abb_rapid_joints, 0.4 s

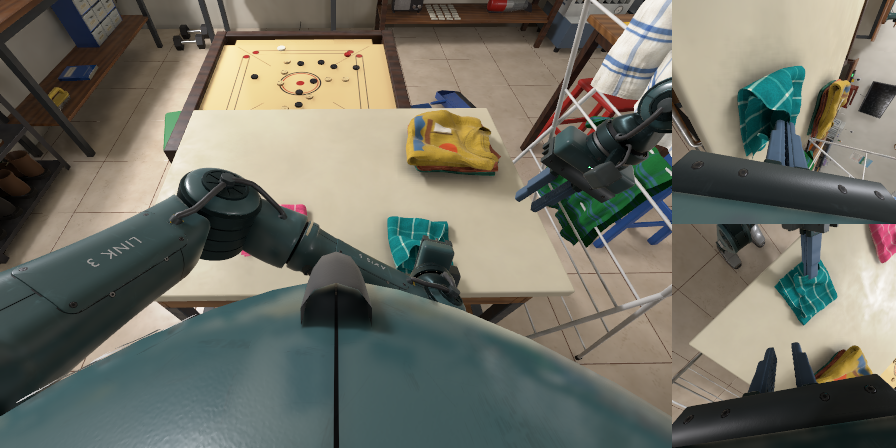R joints 67 74 -75 102 -83 70 -128, 441 -336 941, 9 32 -94, 45 83 33, 22. L joints 64 -14 -118 84 10 -81 20, 403 -174 832, 79 -21 -58, 55 -16 82, 2. Torso joints 435. Base. Head 0 55. Camera 101 0 1352, 57 0 -82, 0 -100 0
T_ROB_R: MoveAbsJ [66.7,73.9,-75.4,101.7,-83.1,70.5,-128.1], vmax, fine, tool0;
T_ROB_R: g_MoveTo 22.3;
T_ROB_L: MoveAbsJ [63.7,-14.1,-117.9,83.8,9.5,-81.0,19.6], vmax, fine, tool0;
T_ROB_L: g_MoveTo 1.7;
Set_torso [435.1];
Set_base [0.0,0.0,0.0];
Set_head [0.0,55.1];

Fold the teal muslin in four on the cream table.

T_ROB_R: MoveAbsJ [66.6,73.8,-75.5,101.6,-83.2,70.3,-128.1], vmax, fine, tool0;
T_ROB_L: MoveAbsJ [59.6,-12.7,-117.1,84.4,3.0,-80.9,17.9], vmax, fine, tool0;
T_ROB_L: g_MoveTo 0.2;
Set_torso [436.3];
Set_base [0.0,0.1,0.0];
